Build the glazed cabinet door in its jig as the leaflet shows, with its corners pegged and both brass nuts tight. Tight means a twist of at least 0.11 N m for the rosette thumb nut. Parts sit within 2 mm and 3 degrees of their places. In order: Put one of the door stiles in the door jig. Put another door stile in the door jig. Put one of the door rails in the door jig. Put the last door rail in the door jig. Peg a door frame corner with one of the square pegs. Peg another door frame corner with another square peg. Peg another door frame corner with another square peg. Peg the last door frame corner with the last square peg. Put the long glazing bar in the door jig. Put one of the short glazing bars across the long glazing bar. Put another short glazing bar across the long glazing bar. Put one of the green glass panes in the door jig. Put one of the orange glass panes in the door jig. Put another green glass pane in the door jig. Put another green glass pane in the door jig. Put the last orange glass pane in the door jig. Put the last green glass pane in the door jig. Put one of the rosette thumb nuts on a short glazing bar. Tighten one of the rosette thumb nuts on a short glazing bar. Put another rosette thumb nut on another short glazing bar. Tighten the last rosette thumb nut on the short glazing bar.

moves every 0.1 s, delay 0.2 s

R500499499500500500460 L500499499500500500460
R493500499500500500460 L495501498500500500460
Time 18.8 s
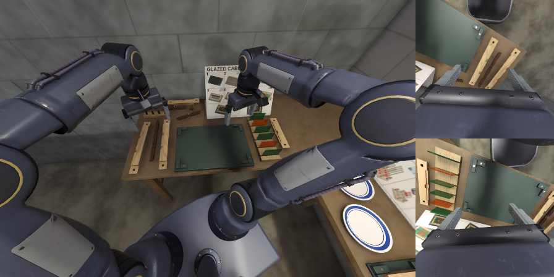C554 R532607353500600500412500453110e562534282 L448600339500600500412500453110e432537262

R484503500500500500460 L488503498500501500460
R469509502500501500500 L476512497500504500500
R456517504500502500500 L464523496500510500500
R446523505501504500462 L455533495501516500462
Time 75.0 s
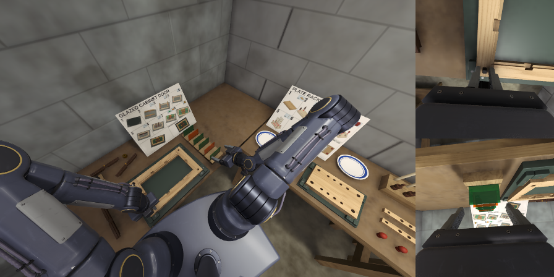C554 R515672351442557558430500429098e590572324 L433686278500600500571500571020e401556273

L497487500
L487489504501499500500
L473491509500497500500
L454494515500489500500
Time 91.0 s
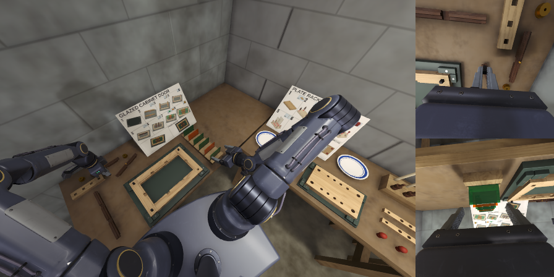C554 R515672351442557558430500429098e590572324 L378678322500600500429500571009e389563268

L572500505
L572500505
L571499505
L572499505
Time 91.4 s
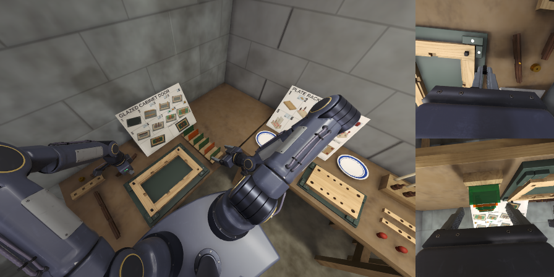C554 R515672351442557558430500429098e590572324 L404678324500600500429500571009e402558276

L571499505
L570500505
L570500505
L571499505
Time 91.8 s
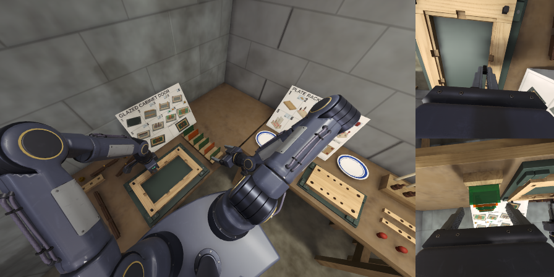C554 R515672351442557558430500429098e590572323 L438678327500600500429500571009e419555285

L572499505
L572499504
L566500504
L559501504
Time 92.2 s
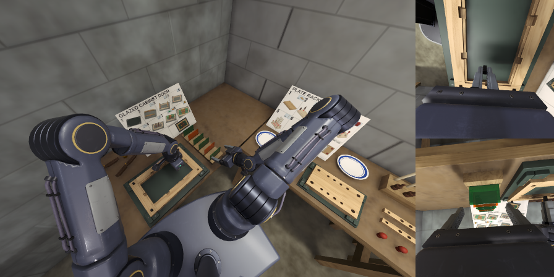C554 R515672351442557558430500429098e589572323 L468678330500600500429500571009e439556291

L545503503
L528505501
L513504500
hold
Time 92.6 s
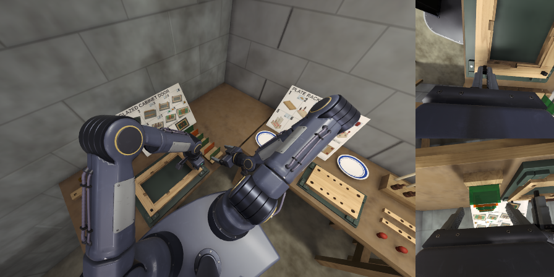C554 R515672351442557558430500429098e589572324 L485680331500600500429500571009e452560294

hold
hold
hold
hold
L499500499
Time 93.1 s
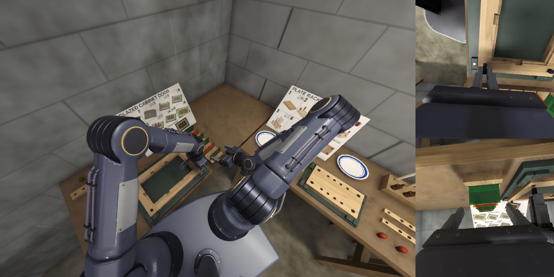C554 R515672351442557558430500429098e589572324 L485680331500600500429500571009e453560294

hold
hold
L499499499
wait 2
L499501498
L499504498501500499500
L499505498
L499505499
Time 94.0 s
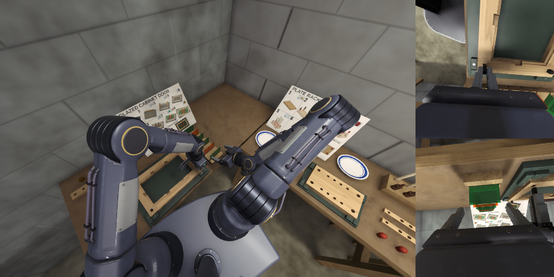C554 R515672351442557558430500429098e589572324 L485682331501600501429500571009e453561294

L500505499
L500506499
L499505499
L499505499
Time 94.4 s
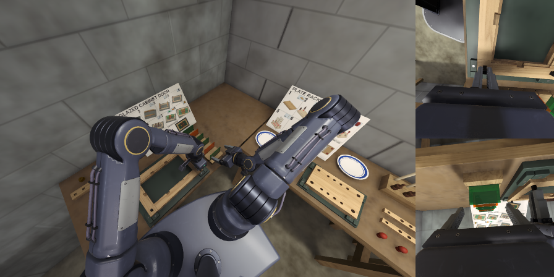C554 R515672351442557558430500429098e589572324 L485684331501600501429500571009e453562295

L499505499
L500506499
L500506499
L500503499
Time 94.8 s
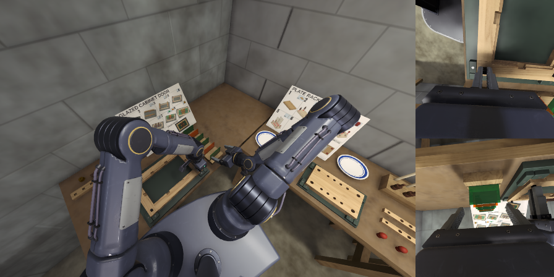C554 R515672351442557558430500429098e589572324 L485686331501600501429500571009e454564296

hold
hold
L500500498500500500511
hold
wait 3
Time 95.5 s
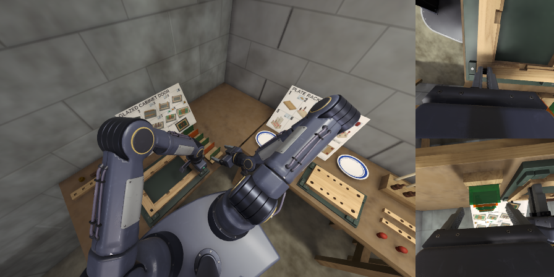C554 R515672351442557558430500429098e589572324 L485687331501600501429500571009e454564297

L499500499
L499499499
L499495499
L500490499
L500486499
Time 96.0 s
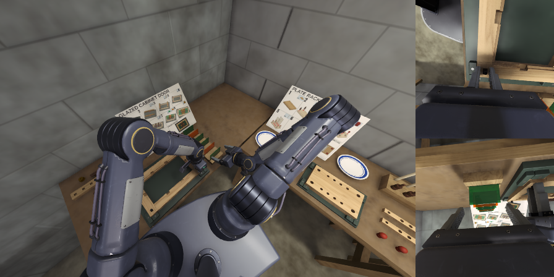C554 R515672351442557558430500429098e589572323 L485686331501600501429500571020e454564296

L496486498500500500514
L485490492
L472493486500498500500
L456496478500493500500
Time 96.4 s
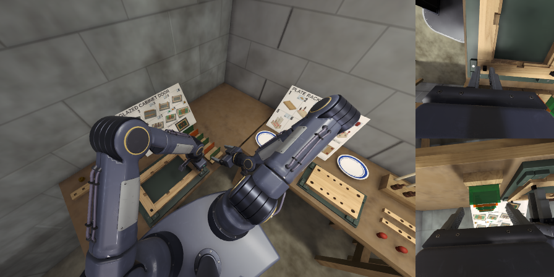C554 R515672351442557558430500429098e589572323 L482682330501600500429500571020e451560294

L446498473500487500500
L440500470500479500500
L439501469500473500500
L439502469500469500500
